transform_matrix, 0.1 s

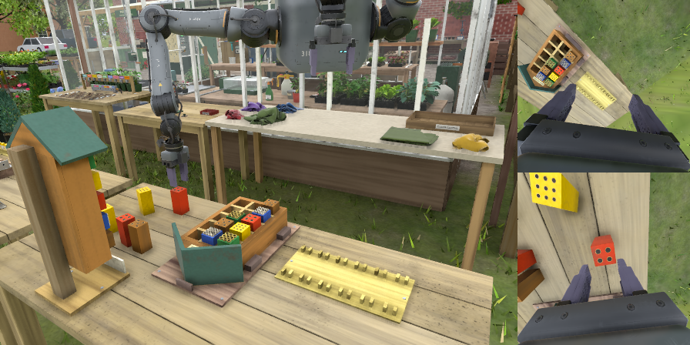R 142 -558 138, 0 0 -100, -82 57 0, 48. L 318 -40 527, 0 0 -100, 0 100 0, 94. Base. Camera 1383 -300 657, -93 3 -38, 5 100 -5
right matrix: -0.574 -0.819 0.003 0.142 -0.819 0.574 0.000 -0.558 -0.002 -0.002 -1.000 0.138; gripper: 0.048
left matrix: -1.000 0.000 -0.001 0.318 0.000 1.000 -0.001 -0.040 0.001 -0.001 -1.000 0.527; gripper: 0.094
base: 0.000 0.000 0.000

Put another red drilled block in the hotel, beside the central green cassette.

right matrix: -0.575 -0.818 0.002 0.132 -0.818 0.575 -0.001 -0.567 0.000 -0.002 -1.000 0.134
left matrix: -1.000 0.000 0.000 0.318 0.000 1.000 0.000 -0.040 0.000 0.000 -1.000 0.527
